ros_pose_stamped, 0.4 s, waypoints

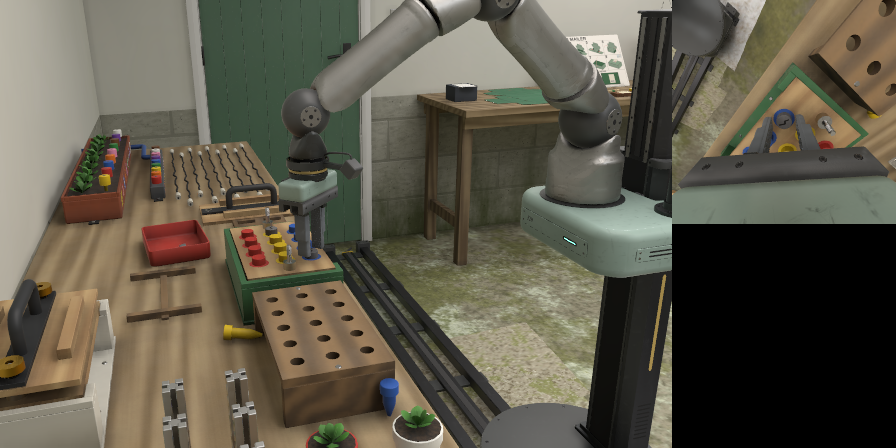R 635 99 95, 0 0 -100, 71 71 0, 33. Camera 849 1090 486, -24 -91 -33, -96 26 -3
pose: {position: {x: 0.6350, y: 0.0991, z: 0.0954}, orientation: {x: 0.384, y: 0.923, z: 0.001, w: 0.001}}
gripper: {position: 0.0328}

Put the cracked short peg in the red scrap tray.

pose: {position: {x: 0.6348, y: 0.0995, z: 0.0883}, orientation: {x: 0.383, y: 0.924, z: 0.001, w: 0.002}}
gripper: {position: 0.0178}
